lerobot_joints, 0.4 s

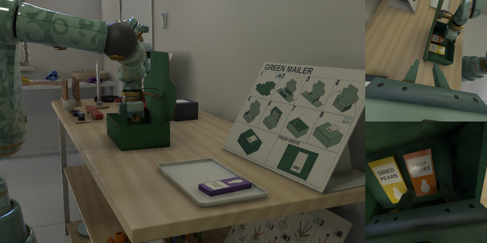R joints 90 14 -107 87 106 -84 101, 475 -36 23, 1 0 -100, -1 -100 0, 64. L joints 85 46 -69 76 142 -95 -31, 574 203 219, 1 -65 -76, -100 -4 2, 35. Torso joints 305. Base. Camera 150 -1299 332, 36 91 -19, 93 -37 0
{"right_j1.pos": 89.9, "right_j2.pos": 14.2, "right_j3.pos": -106.8, "right_j4.pos": 87.3, "right_j5.pos": 105.9, "right_j6.pos": -84.2, "right_j7.pos": 100.7, "right_grip.pos": 58, "left_j1.pos": 85.0, "left_j2.pos": 45.7, "left_j3.pos": -68.5, "left_j4.pos": 76.4, "left_j5.pos": 141.9, "left_j6.pos": -95.0, "left_j7.pos": -31.2, "left_grip.pos": 32, "t1.pos": 305.0, "forward.pos": 0.0, "left.pos": 0.0, "turn_left.pos": 0.0}

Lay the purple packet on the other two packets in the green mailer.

{"right_j1.pos": 99.6, "right_j2.pos": 21.0, "right_j3.pos": -104.5, "right_j4.pos": 95.9, "right_j5.pos": 115.8, "right_j6.pos": -90.5, "right_j7.pos": 102.4, "right_grip.pos": 58, "left_j1.pos": 85.1, "left_j2.pos": 45.7, "left_j3.pos": -68.6, "left_j4.pos": 76.4, "left_j5.pos": 141.8, "left_j6.pos": -94.9, "left_j7.pos": -31.2, "left_grip.pos": 32, "t1.pos": 305.1, "forward.pos": 0.0, "left.pos": 0.1, "turn_left.pos": 0.0}
